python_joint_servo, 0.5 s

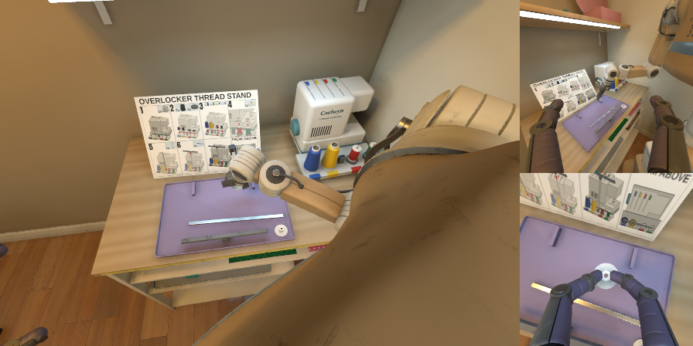R joints 1 17 -13 104 4 -79 129, 417 -339 111, 42 -19 -89, -44 -90 -2, 8, tips 0 -13 146, 0 11 146. L joints 26 44 -20 109 -62 29 134, 346 111 392, 1 -99 -13, -100 -1 -2, 126, tips 0 75 146, 0 -74 147. Torso joints 662. Base. Head -48 52. Camera 65 -56 724, 41 -46 -79, -74 -67 0
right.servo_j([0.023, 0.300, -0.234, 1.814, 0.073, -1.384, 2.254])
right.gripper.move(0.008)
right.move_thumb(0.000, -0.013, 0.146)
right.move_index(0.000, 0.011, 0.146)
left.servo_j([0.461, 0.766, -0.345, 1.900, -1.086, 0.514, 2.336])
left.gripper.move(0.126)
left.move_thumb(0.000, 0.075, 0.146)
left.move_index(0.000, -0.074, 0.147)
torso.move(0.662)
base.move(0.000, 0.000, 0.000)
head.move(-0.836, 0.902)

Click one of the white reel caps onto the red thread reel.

right.servo_j([-0.094, 0.204, 0.222, 1.967, 0.026, -1.474, 2.037])
right.gripper.move(0.000)
right.move_thumb(0.000, 0.004, 0.138)
right.move_index(0.000, -0.013, 0.134)
left.servo_j([0.462, 0.765, -0.345, 1.899, -1.087, 0.513, 2.336])
